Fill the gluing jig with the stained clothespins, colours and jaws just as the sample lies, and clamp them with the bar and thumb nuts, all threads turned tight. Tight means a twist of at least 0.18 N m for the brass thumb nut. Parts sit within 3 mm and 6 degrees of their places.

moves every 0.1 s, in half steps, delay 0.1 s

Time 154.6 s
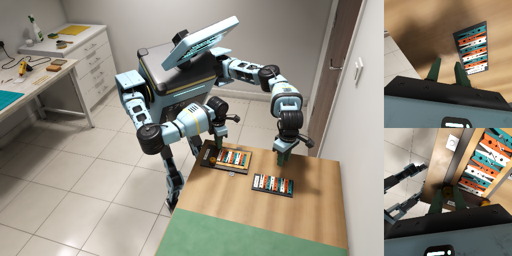C538 R516723497501600500509500400025e448677460 L579715457500600500423500436034e577660534

R499500499501618501500
R499500499503618503500
R499500499503614503500
R499500499501576501500
R499500499500530500500
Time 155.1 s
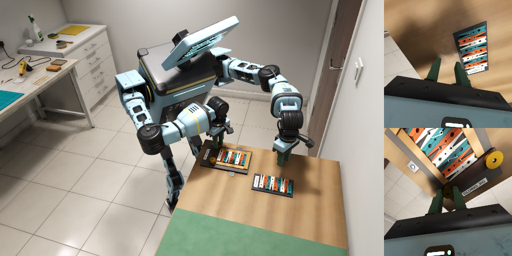C538 R516723497500600500425500434025e449677460 L579715457500600500423500436034e577660534

hold
hold
R499500499500502500517
hold
hold
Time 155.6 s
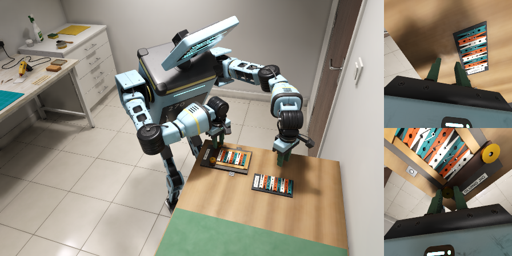C538 R516723497500600500421500439041e448677460 L579715457500600500423500436034e577660534

hold
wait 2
R500482500 L500500500500500500540
R497460497500500500540 L500500500500500500540
R482430490500500500540 L500500500500500500540
R460414478500500500540e458434488 L500500500500500500540
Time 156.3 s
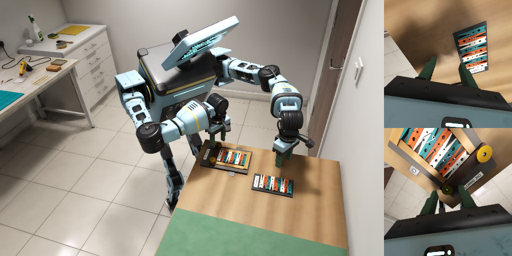C538 R514714496501600500421500439065e447673459 L580715457500600500423500436070e577660534

R428430461500500500535e417432479 L500500500500500500530
R401458451e390464477
R388482443e377496481
R386496440e372512489
R386500440e368514501
